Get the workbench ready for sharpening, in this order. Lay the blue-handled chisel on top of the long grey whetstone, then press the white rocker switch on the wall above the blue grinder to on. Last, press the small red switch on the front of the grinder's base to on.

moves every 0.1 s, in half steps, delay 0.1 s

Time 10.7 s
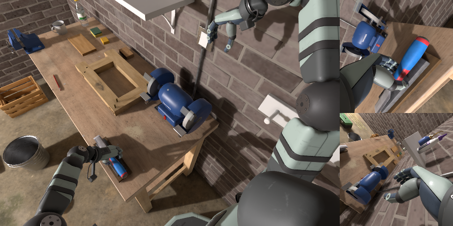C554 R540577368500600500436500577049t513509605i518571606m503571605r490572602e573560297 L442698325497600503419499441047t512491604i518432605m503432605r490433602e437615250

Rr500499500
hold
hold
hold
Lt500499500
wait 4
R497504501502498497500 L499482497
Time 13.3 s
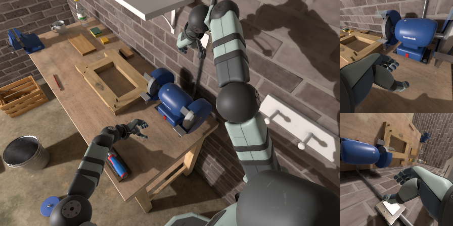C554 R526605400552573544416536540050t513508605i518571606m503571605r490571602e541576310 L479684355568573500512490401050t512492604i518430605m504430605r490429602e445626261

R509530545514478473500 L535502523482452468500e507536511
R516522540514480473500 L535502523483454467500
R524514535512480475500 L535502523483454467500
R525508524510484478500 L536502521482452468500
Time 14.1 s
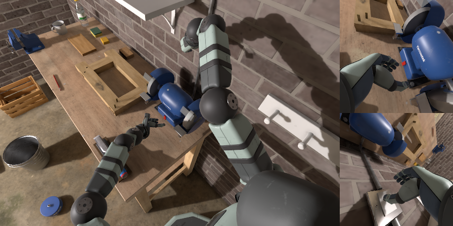C554 R532611415558548566422556528050t513508605i518571606m503571605r490571602e534586316 L494685368583541539556448436050t512492604i518430605m504430605r490429602e450638266

L524528514489472480500
L515520506494484490500
hold
L500498496500498500500
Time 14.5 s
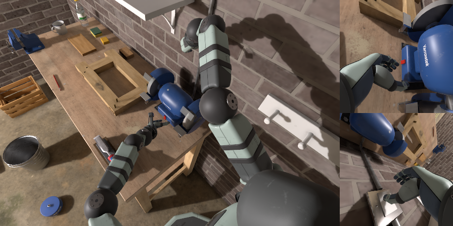C554 R532611415558548566422556528050t513508605i518571606m503571605r490571602e534586316 L499691372579534551559437450050t512492604i518430605m504430605r490429602e456643269

hold
L499498497
hold
R500498496
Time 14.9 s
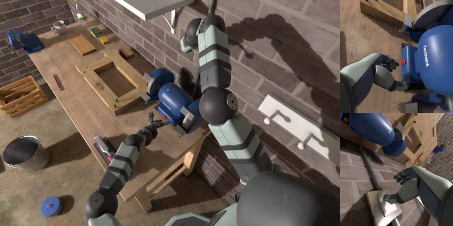C554 R532611415558548566422556528050t513508605i518571606m503571605r490571602e534586316 L499690372579534551560437451050t512492604i518430605m504430605r490429602e456643269

R501498494
hold
R500498493
hold
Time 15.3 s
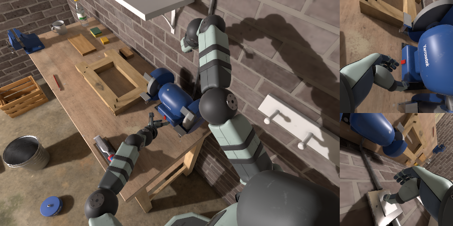C554 R532611415558548566422556528050t513508605i518571606m503571605r490571602e533586315 L499691372579534551560437451050t512492604i518430605m504430605r490429602e456643269

hold
Ri500501500
Rt516508501i501508499m500505501r500501500
Rt538528493i502522495m500518501r499511500
Rt546548479i503538485m500538495r498524498
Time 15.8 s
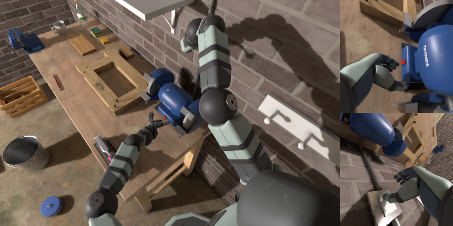C554 R532611415558548566422556528051t520511606i518575605m503573606r490572602e533586315 L499691372579534551560437451050t512492604i518430605m504430605r490429602e456643269

Rt531561465i504539480m500549483r497537489
Rt500559461i503526483m500540480r497539481
R500498496t487539473i502513489r498523486
Rt486518489r499509493
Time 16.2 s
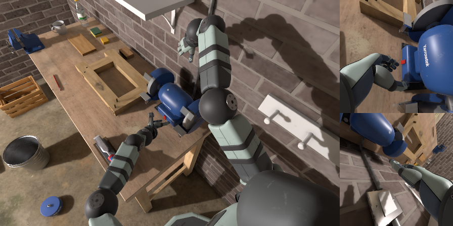C554 R532611415558548566422556528031t560576568i522615587m503624591r486613590e533586315 L499691372579534551560437451050t512492604i518430605m504430605r490429602e456643269

Rt494501501i497491508m500494505r500498501
Rt496487509i492464522m500459518r500481511
Rt490475511i492438523m501422504r503438508
Rt480465507i496433512m502420472r505421478
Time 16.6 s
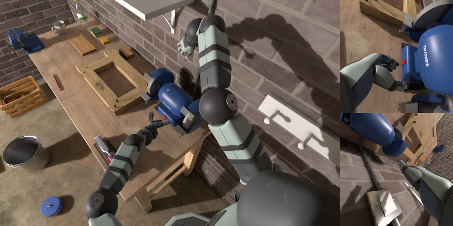C554 R532611415558548566422556528010t547580569i517599599m503605601r486606594e533586315 L499691372579534551560437451050t512492604i518430605m504430605r490429602e456643269

Rt473462496i499455502m502447461r505439458
Rt480473495i501477497m501482470r503474459
Ri500496499
Rt494494498i500497499m500499495
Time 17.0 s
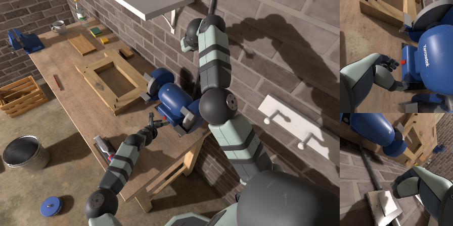C554 R532611415558548566422556528000t523541569i514544606m505537567r491534559e533586315 L499691372579534551560437451050t512492604i518430605m504430605r490429602e456643269

Rm500500496 Lt501500500i500499500
Rt498498499i500497499 Lt516492501i501491499m500495501r500499500
Lt538472494i502478496m500482501r499489500
Lt546452480i503462485m500462495r498476498
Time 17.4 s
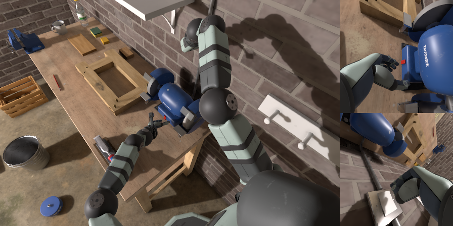C554 R532611415558548566422556528000t518538568i514541605m505537562r492534556e533586315 L499691372579534551560437451050t520489605i518425605m504427606r490429602e456643269

Ri500499500 Lt531439465i504461480m500451483r497462489
Lt500442462i503471480m500460480r496461481
Lt487462473i502486488r498477486
Lt487482488r499491493
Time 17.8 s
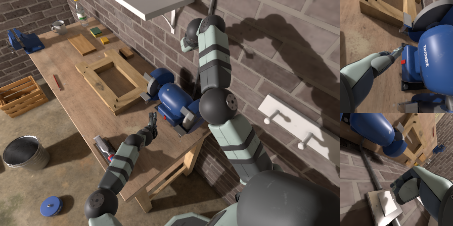C554 R532611415558548566422556528000t518537568i514541605m505537562r492534556e533586315 L499691372579534551560437451032t559425570i522383585m503377591r486387590e456643269

Lt493497500i501503503m500507506r500501501
Lt496506508i502509508m500549519r501524513
Lt490513513i502520516m501586498r504569506
Lt483517513i501522515m501582463r506583472
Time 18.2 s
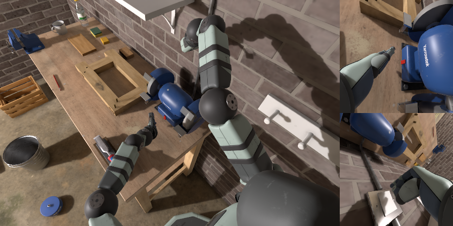C554 R532611415558548566422556528000t518537568i514540605m505537562r492534556e533586315 L499691372579534551560437451013t547418569i523386588m504399603r486395595e456643269

Lt483514508m500549449r505560451
Lt487508503i500510505m499513463r502522455
Lt494503500m501501487
Lt498502501m500500495r500499493
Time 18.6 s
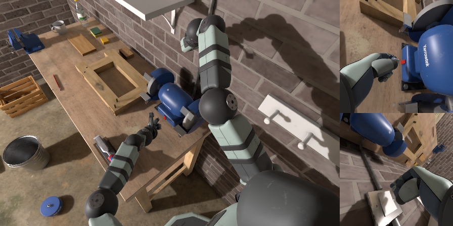C554 R532611415558548566422556528000t518537568i514540605m505537562r492534556e533586315 L499691372579534551560437451000t528433579i524406601m504466556r492469553e456643269

R504498498 Lm500500498
R517494510 Lt500502501
R529490522
R532492524
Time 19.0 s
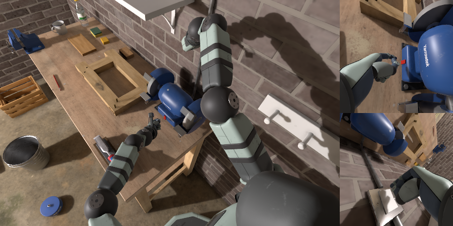C554 R534611417558548566422556528000t518537568i514540605m505537562r492534556e535585316 L498690371579534551559437451000t527434580i524407602m504466554r492468549e456643269

R529496517
R522498513
R517496510
R522498513
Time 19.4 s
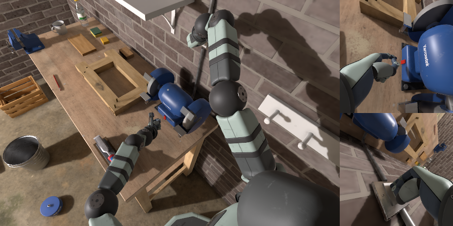C554 R539610421558548566422556528000t518537568i514541605m505537562r492534556e541585322 L498690371579534551559437451000t527435580i524407602m504466554r492468549e456643269

R524500514
R524500514
R524502514 L503500502
R526502515 L507500504
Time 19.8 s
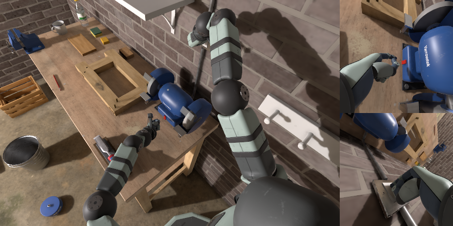C554 R539610421557548566422556527000t518537568i515541605m505537562r492534556e543585323 L498690371579534551559437450000t527435580i524407602m504466554r492468549e456643269

Ri500498499
R521502512502504501500
R504502500500506504500
R482502480497510510500i499499500 L505504503
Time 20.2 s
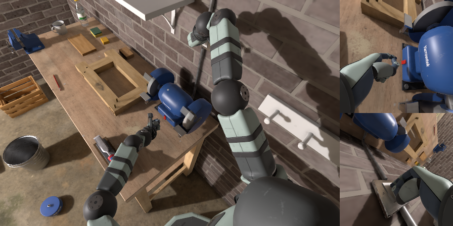C554 R539610421557549566421556527000t518537568i515542605m505537562r492534556e543585323 L498690371579534551559437450000t527435580i524407602m504466554r492468549e457643269

R452498451494512515500i499500500 L512514507
R432488423492514518500i500499500 L517524507
R435476409491518523500 L517528507
R453468410489520526500i500499500 L515528506
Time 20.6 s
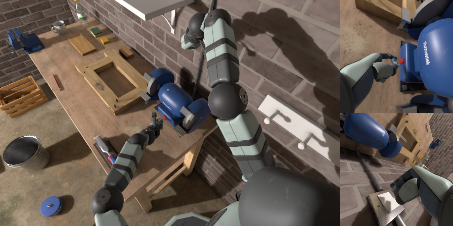C554 R529608408557561556418546534000t518537568i514541605m505537562r492534556e537581313 L501695374579534551559437451000t527435580i524407602m504466554r492468549e461646271

R473468419486520527500 L521526512
R488474433488518525500 L527518518
R498480452491516520500e507484481 L528510516
R497486466493510512500 L521502512
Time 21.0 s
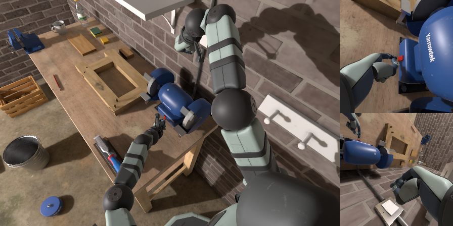C554 R524603394552573544416535541000t518537568i514540605m505537562r492534556e538576306 L505699377579534551559437450000t527435580i524407602m504466554r492468549e467648274

R496492479497504505500 L513498510
L515498506
L513498505i501502501
Li502503501
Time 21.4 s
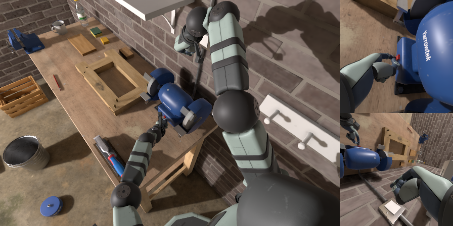C554 R523602391550576541416533543000t518537568i514540605m505537562r492534556e538574303 L507700379578535552560437451000t527435580i522405601m504466554r492468549e472648276

L509496501501502498500
R503500499 L510496499i503505502
hold
hold
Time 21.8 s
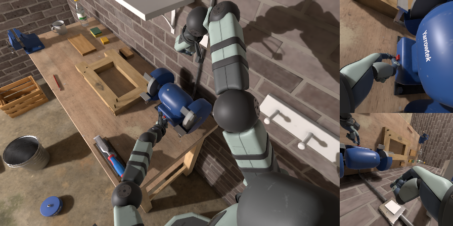C554 R524602391550576541416533543000t518537568i514540605m505537562r492534556e538574304 L507700379578535552561437452000t527435580i522405601m504466554r492468549e473648276

Li504506502
R503500499 Li504507502
R504500500
Li504508503
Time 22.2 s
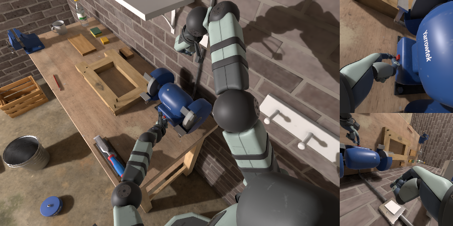C554 R524602391550576541416533542000t518537568i514540605m505537562r492534556e538574304 L507700379578535552561436453000t527435580i523406601m504466554r492468549e473648276

L512494500
Li504508503
hold
hold
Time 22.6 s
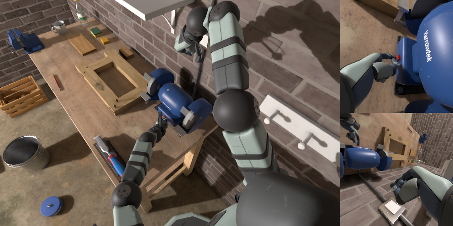C554 R524602391550576541416533542000t518537568i514540605m505537562r492534556e538574304 L507700379577535552561436453000t527435580i523406602m504466554r492468549e473648276

hold
L500480488i504508502
L486464473i504509502
L474446454i503508502e421488469
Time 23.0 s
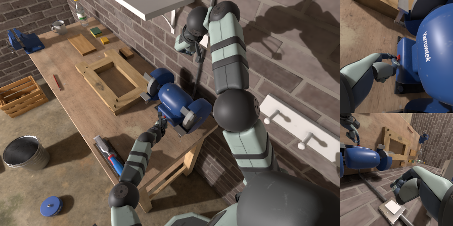C554 R524602392550576541416533542000t518537568i514540605m505537562r492534556e538574304 L506698378578535552560436452000t527435580i526409602m504466554r492468549e471647275

L468434437i500502501e410480459
L470424424i498495499e412470453
R499496495 L476422419i497494498e423466453
R502498497 L481422422i497495498e433464451
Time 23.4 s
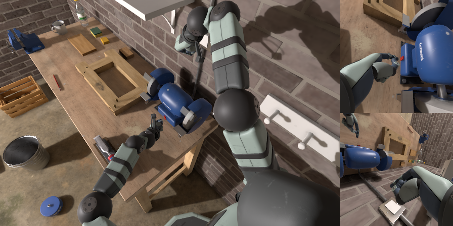C554 R524602392550576541416533542000t518537568i514540605m505537562r492534556e538574304 L501684365578534552560436451000t527435580i526412603m504466554r492468549e453642267

L483422423i498497499e444464453
L483422423
L482424424i500499500
L484426425
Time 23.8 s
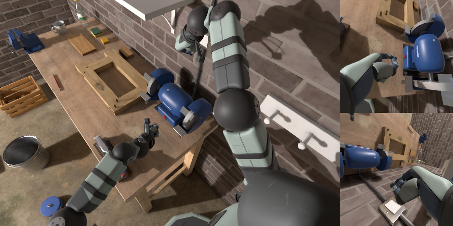C554 R524602392550576541416533542000t518537568i514540605m505537562r492534556e538574304 L497668349578534552560437451000t527435580i524408602m504466554r492468549e440635256

L485432431
L489446447
L494464464
R501500498 L497482482
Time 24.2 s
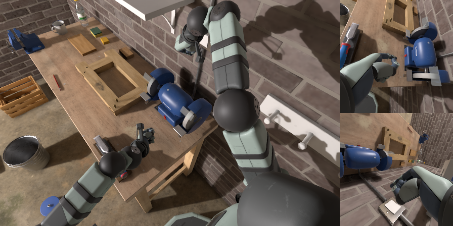C554 R524602391550576541416533542000t518537568i514540605m505537562r492534556e538574304 L494656336579534551560436451000t527435580i524408602m504466554r492468549e433626247

L500494493
hold
hold
hold
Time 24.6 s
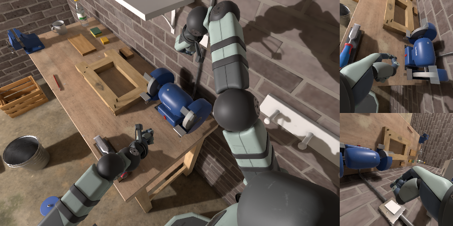C554 R524602392550576541416533542000t518537568i514540605m505537562r492534556e538574304 L494654335579534551560436451000t527435580i524408602m504466554r492468549e432625245

hold
L504498498
hold
hold
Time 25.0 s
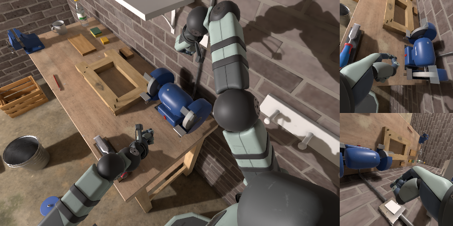C554 R524602392550576541416533542000t518537568i514540605m505537562r492534556e538574304 L494654335579534551559436451000t527435580i524408602m504466554r492468549e432625245

hold
hold
hold
hold
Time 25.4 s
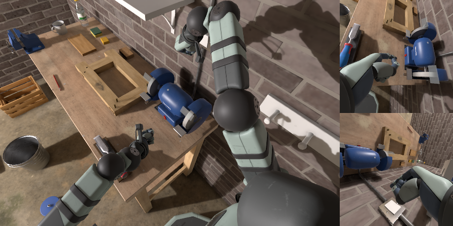C554 R524602392550576541416533542000t518537568i514540605m505537562r492534556e538574304 L494654335579534551560436451000t527435580i524408602m504466554r492468549e432625245

Lt500501501m500500501
Lt499513513i498501501m500502510r500502504
Lt494539526i496502502m500491535r500501523
Lt490563524i494503502m499465548r498483547
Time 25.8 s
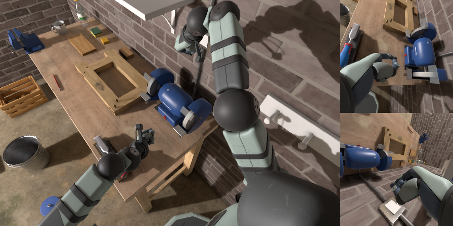C554 R524602392550576541416533542000t518537568i514540605m505537562r492534556e538574304 L494654335579534551559436451000t527446591i523408603m504469565r492471555e432625245

Lt489560514m499445541r498453549
Lt489545500m499451520r497446532
Lt493524496m499473504r499459510
Lm500488499r500480499
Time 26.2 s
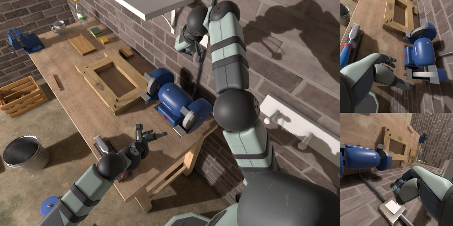C554 R524602392550576541416533542000t518537568i514540605m505537562r492534556e538574304 L494654335579534551559436451078t515504605i518410604m503418606r489426604e432625245

Lr500489498
Lr500493499
hold
Rt500501503i500504501m500499501 Lr500498500
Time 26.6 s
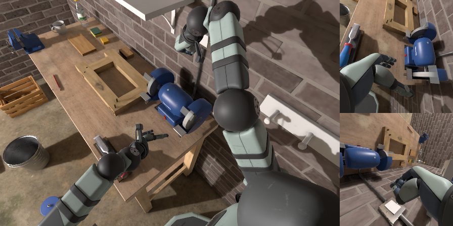C554 R524602392550576541416533542000t518537568i514540605m505537562r492534556e538574304 L494654335579534551559436451081t512511603i518410604m503410605r489411602e432625245

Rt499497518i499518503m500501513r500499506
Rt497480534i500535503m499515532r499504527
Rt495459533i502542500m498542540r498524543
Rt496456519i503532498m499550530r497547541
